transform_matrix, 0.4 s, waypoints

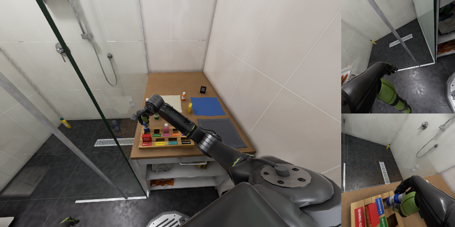R 574 -108 926, -1 0 -100, 94 34 -1, 25, tips 16 27 124, 22 65 125, 4 69 125, -13 61 122, -27 63 110. L 281 321 723, -17 0 -98, -98 0 17, 96, tips 15 12 123, 21 -106 124, 4 -106 125, -13 -107 122, -28 -104 102. Base. Head -27 42. Camera 96 -37 1422, 66 -34 -67, -45 -89 0
right matrix: -0.341 0.940 -0.007 0.574 0.940 0.341 -0.004 -0.108 -0.001 -0.008 -1.000 0.926; gripper: 0.025; thumb: 0.016 0.027 0.124; index: 0.022 0.065 0.125; middle: 0.004 0.069 0.125; ring: -0.013 0.061 0.122; little: -0.027 0.063 0.110
left matrix: -0.001 -0.985 -0.173 0.281 -1.000 0.000 0.004 0.321 -0.004 0.173 -0.985 0.723; gripper: 0.096; thumb: 0.015 0.012 0.123; index: 0.021 -0.106 0.124; middle: 0.004 -0.106 0.125; ring: -0.013 -0.107 0.122; little: -0.028 -0.104 0.102
base: 0.000 0.000 0.000
head: -0.471 0.732

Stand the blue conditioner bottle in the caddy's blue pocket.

right matrix: -0.340 0.940 -0.005 0.574 0.940 0.340 -0.002 -0.107 -0.001 -0.005 -1.000 0.910; gripper: 0.010; thumb: 0.016 0.037 0.122; index: 0.021 0.060 0.124; middle: 0.005 0.064 0.124
left matrix: -0.001 -0.985 -0.173 0.281 -1.000 0.000 0.005 0.321 -0.005 0.173 -0.985 0.723
head: -0.474 0.730
